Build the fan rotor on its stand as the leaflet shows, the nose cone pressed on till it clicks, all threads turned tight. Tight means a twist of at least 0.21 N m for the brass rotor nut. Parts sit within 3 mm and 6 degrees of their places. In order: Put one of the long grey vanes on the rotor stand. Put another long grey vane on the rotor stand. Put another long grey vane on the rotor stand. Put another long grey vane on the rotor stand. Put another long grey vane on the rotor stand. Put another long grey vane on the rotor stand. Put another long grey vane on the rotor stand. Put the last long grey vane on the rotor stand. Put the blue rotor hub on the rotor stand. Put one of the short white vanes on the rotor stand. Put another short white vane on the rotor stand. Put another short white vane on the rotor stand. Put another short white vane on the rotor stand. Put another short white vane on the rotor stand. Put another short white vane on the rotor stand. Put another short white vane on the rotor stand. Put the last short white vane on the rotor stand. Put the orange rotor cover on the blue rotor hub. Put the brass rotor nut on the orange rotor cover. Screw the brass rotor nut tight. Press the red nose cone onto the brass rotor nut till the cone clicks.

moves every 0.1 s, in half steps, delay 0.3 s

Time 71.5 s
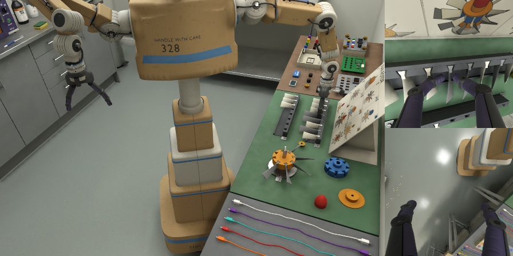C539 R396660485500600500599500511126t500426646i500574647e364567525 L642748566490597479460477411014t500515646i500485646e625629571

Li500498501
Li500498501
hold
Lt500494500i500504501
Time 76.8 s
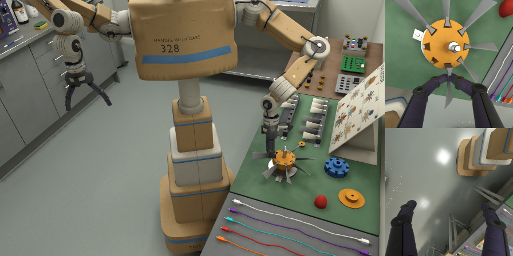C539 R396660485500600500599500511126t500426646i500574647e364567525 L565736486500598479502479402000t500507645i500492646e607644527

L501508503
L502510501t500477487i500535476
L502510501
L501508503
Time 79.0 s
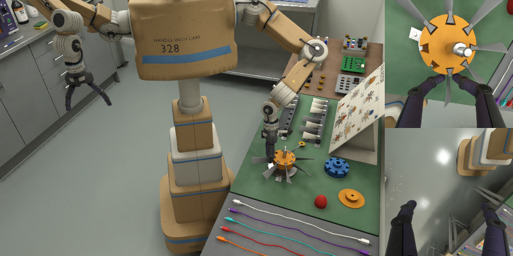C539 R396660485500600500599500511126t500426646i500574647e364567525 L566741486500598479501479402014t500515646i500485646e606646528

L514452520
L528450532500504500500
L539456545501508498500
L556464559500512500500
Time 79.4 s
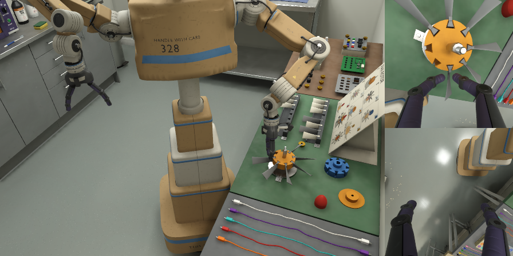C539 R396660485500600500599500511126t500426646i500574647e364567525 L566736487500598479501479402014t500515646i500485646e608644528

L572476571500512500500
L582488579500514500500
L589494587500516500500
L592498589499516502500
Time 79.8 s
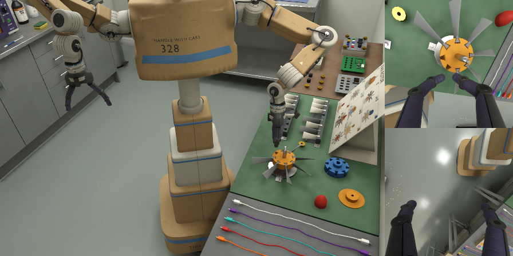C539 R396660485500600500599500511126t500426646i500574647e364567525 L574726496499598478495478402014t500515646i500485646e617636538

L590498588499516502500
L594500590500516500500
L591504586500516500500
L591510586498516499500
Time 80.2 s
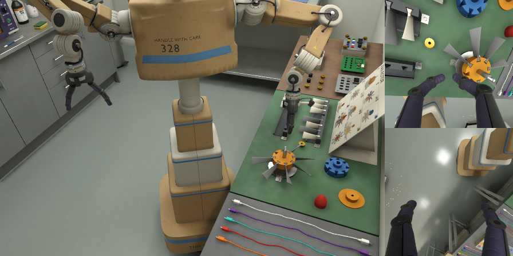C539 R396660485500600500599500511126t500426646i500574647e364567525 L595725517496598479484478404014t500515646i500485646e627620568

L587516586498516499500e494472538
L585526585500514500500
L583534581499514502500
L574538572500514500500
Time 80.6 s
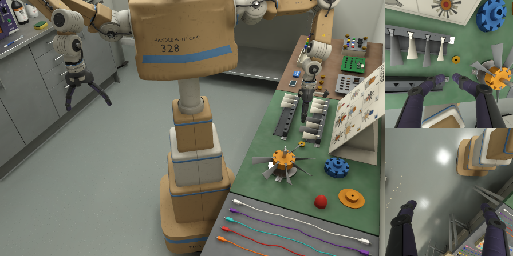C539 R396660485500600500599500511126t500426646i500574647e364567525 L612727533494598479474478406014t500515646i500485646e626612578

L560540557498510499500
L544542543498508499500
L529542530
L516538516501502498500
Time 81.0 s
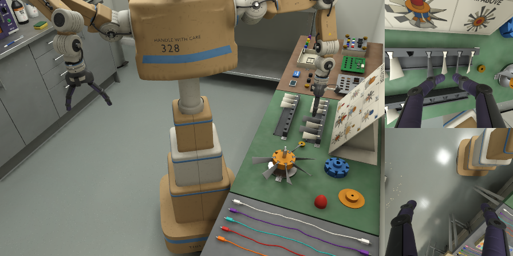C539 R396660485500600500599500511126t500426646i500574647e364567525 L630734550491597479464478409014t500515646i500485646e626611580

L504534505501502498500
L497528498
L496522495
L497514498
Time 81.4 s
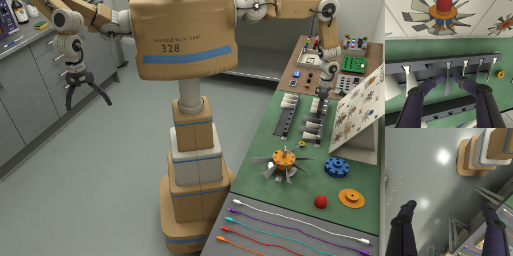C539 R396660485500600500599500511126t500426646i500574647e364567525 L638743557490597479460477411014t500515646i500485646e626620575

L497508501
L497502501
hold
hold
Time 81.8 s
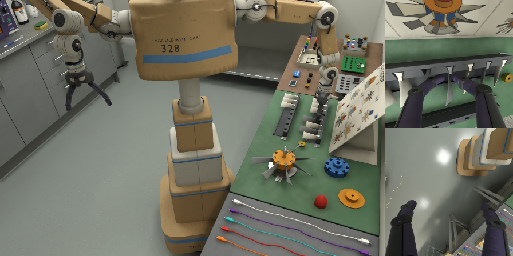C539 R396660485500600500599500511126t500426646i500574647e364567525 L637749556490597480460477411014t500515646i500485646e626626572

hold
hold
L497496501
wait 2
L497498501
Lt500496500i500504500
hold
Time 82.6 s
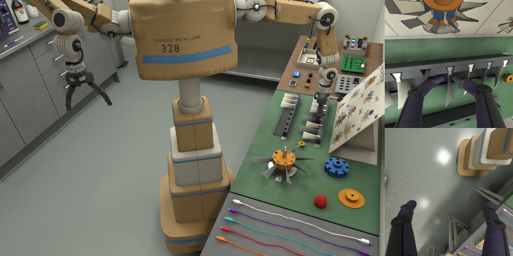C539 R396660485500600500599500511126t500426646i500574647e364567525 L637749556491597480460478411014t500515646i500485646e626626571

Lt500496500
Lt500496500i500504500
Lt500496500i500504500
Lt500496500i500504500
Lt500499500i500501500
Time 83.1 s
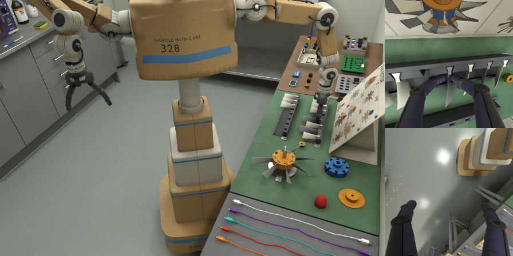C539 R396660485500600500599500511126t500426646i500574647e364567525 L637749556491597480460478411006t500511646i500488646e626627571

Lt500490495i500515492
Lt500481489i500528483
Lt500477486i500534478
L499494502
L499488502
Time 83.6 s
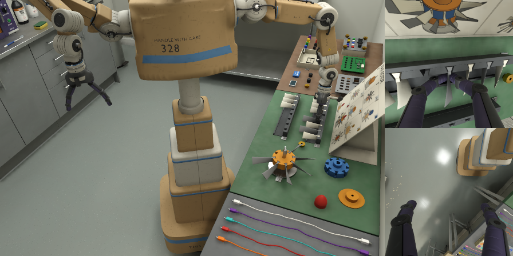C539 R396660485500600500599500511126t500426646i500574647e364567525 L637749555491597480460478411000t500508646i500491646e626627571

L499480502
L497472501
L497462501
L495454497
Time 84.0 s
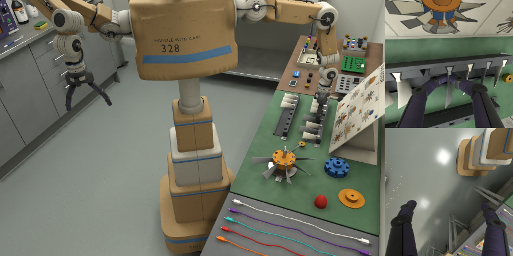C539 R396660485500600500599500511126t500426646i500574647e364567525 L637749555491597480460478411000t500507645i500492645e626626572

L484452488500502500500
L470454476499506502500
L454460463499508502500
L441470450500510500500
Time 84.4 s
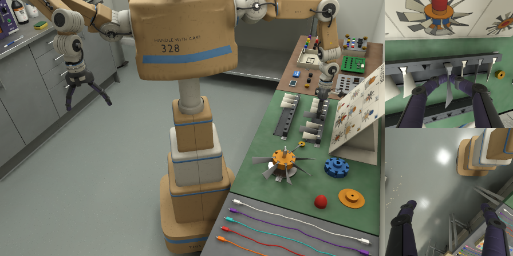C539 R396660485500600500599500511126t500426646i500574647e364567525 L636740555491597480459478411000t500507645i500492645e626616577

L425478437500512500500
L413484426500516500500
L406488422501516503500
L406490419501516503500
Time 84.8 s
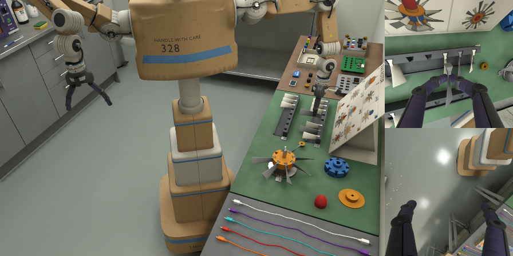C539 R396660485500600500599500511126t500426646i500574647e364567525 L626733545490597480454478414000t500507645i500492645e626612578

L404490418500516500500
L404490418500516500500
L405490421501516503500e492548424
L403490420501516503500
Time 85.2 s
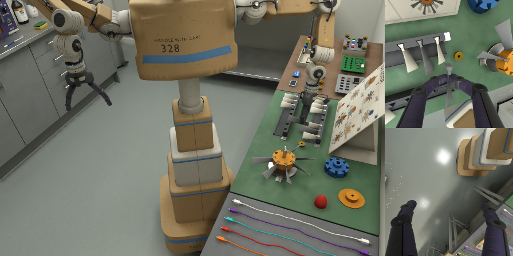C539 R396660485500600500599500511126t500426646i500574647e364567525 L608731530487597482445477419000t500507645i500492645e627617573

L411492422500516500500
L419498431500514500500
L433502444500512500500
L446508458500508500500
